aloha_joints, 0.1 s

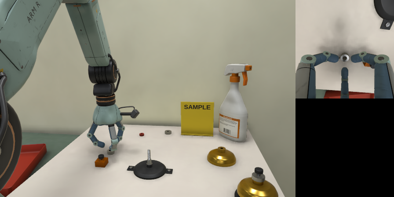R joints -23 29 107 -6 35 -150, 418 185 22, 0 0 -100, -100 5 0, 34, tips 0 -25 132, 22 13 132, -21 12 132. Torso joints 221. Base. Camera -105 -309 362, 81 53 -25, 53 -85 -4
[-0.393, 0.504, 1.868, -0.112, 0.609, -2.613, 0.24, 0.000, -0.025, 0.132, 0.022, 0.013, 0.132, -0.021, 0.012, 0.132, 0.221, 0.000, 0.000, 0.000]

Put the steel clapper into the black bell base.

[-0.391, 0.525, 1.875, -0.116, 0.580, -2.609, 0.24, 0.000, -0.025, 0.132, 0.022, 0.013, 0.132, -0.021, 0.012, 0.132, 0.221, 0.000, 0.000, 0.000]
